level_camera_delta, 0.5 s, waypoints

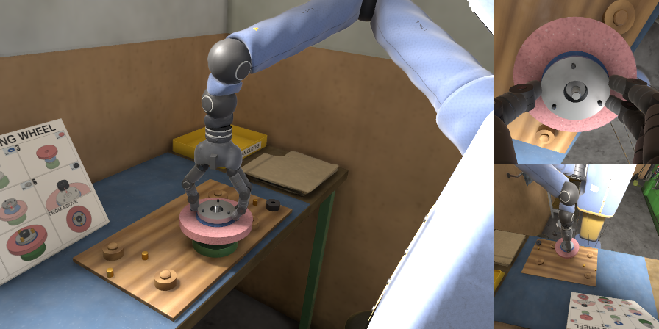R -37 512 854, 2 100 -1, 98 -3 -18, 83, tips 0 -56 177, 15 50 178, -15 50 178. Base. Camera 632, 3 42 91, 100 -7 0

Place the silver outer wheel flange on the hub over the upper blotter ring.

R500504500500500500485t500505499i500496500m500495500 B500500500
